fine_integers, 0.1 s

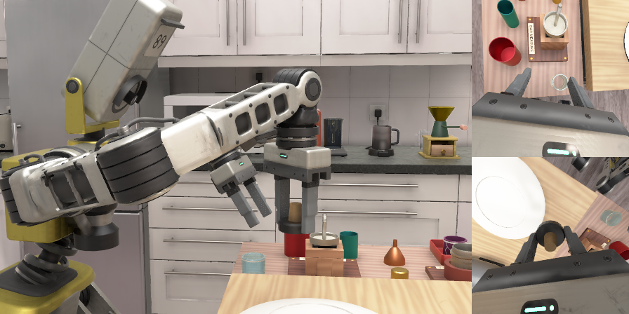R 466 -142 164, 0 0 -100, -74 67 0, 53. L 359 70 114, 53 -4 -85, -10 -100 -1, 73. Base. Camera 600 -1003 397, -26 96 -15, 97 26 -1
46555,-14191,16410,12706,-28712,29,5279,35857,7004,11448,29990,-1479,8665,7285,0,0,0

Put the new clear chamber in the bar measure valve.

46558,-14182,16416,12710,-28714,20,4279,34634,4306,9259,29953,-1714,8386,7285,-19,0,0
